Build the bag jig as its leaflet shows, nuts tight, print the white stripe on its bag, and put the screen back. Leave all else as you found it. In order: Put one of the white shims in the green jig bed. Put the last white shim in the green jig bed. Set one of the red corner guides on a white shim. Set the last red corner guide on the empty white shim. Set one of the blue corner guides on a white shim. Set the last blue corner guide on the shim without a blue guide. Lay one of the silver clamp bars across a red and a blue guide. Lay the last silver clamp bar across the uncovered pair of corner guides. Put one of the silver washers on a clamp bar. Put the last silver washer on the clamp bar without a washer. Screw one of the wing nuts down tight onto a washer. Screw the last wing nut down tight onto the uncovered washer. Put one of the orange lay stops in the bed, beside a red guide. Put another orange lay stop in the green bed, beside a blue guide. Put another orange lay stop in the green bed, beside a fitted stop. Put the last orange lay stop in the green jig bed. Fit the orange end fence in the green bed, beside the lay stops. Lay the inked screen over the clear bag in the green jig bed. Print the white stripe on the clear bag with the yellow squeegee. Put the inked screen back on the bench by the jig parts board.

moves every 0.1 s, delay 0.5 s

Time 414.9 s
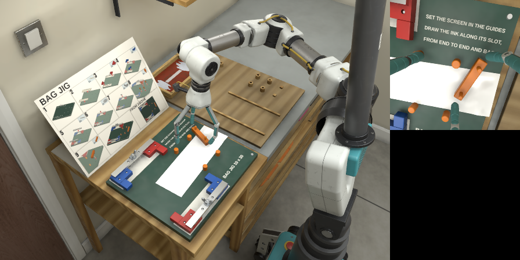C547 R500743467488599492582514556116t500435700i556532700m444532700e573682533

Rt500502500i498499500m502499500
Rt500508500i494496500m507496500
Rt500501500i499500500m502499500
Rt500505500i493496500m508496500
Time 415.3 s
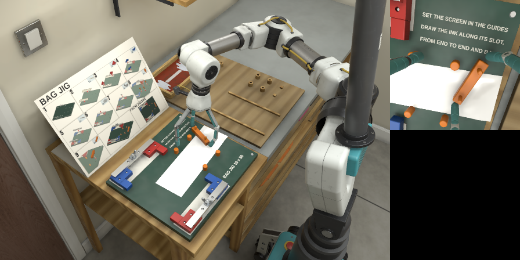C547 R500745467488599492582514556116t500435700i556532700m444532700e573683533

Rt500502500i499499500m502499500
Rt500504500i497498500m504498500
Rt500500499i499500500m501500500
Rt500504500i493497500m507496500
Rt500505500i492496500m508496500
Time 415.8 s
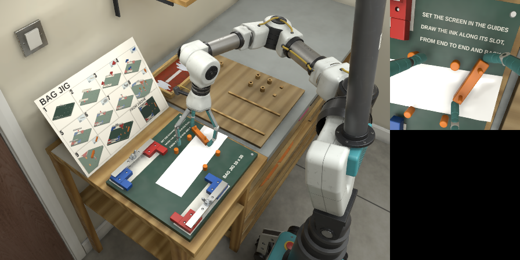C547 R500745467488599492582514556108t500439700i552530700m448530700e573683533

Rt500506500i491496500m509495500
R500497498
R500491498t500498500i497501500m502501500
R500483499i496501499
R500476499i495501499m503503499
R502472502500500499500
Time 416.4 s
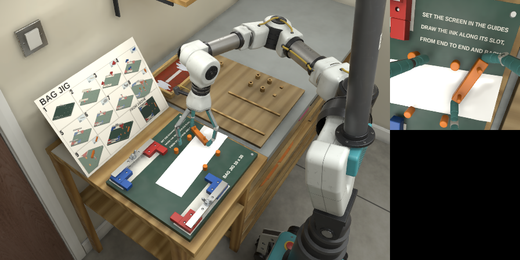C547 R500745467488599492582514556099t500446700i550527700m451526700e573683533

R505471513501500497500i495499500m505501500
R509474528502500496500i494499500m506500500
R514482548501498496500m506499500e530492513
R518491561497496498500i493499500m507498500
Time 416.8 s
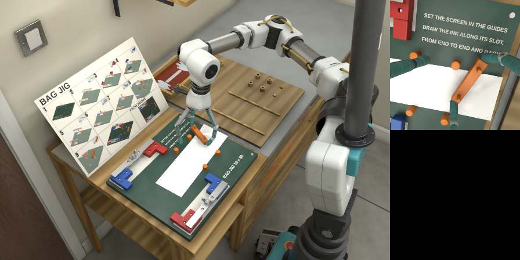C547 R500742467488599492582514556099t500446699i550528699m450527700e573681533

R521497566488491505500
R522501563478487513500i492499500m508498500
R520502555472484521500i492498500m509497500
R518502547470484526500
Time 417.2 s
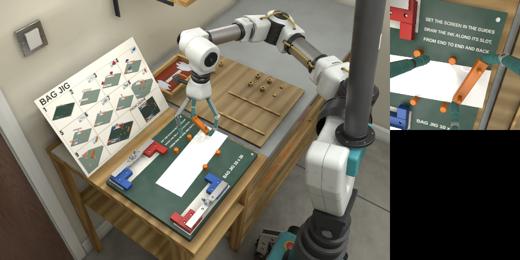C547 R502733473491599493582511556100t500446700i549528699m450529699e577677535

R515503540470485529500i491498500m509497500
R513504536471486530500m510497500
R511508534473488530500i490498500
R509512530476491529500m511497500e536527492
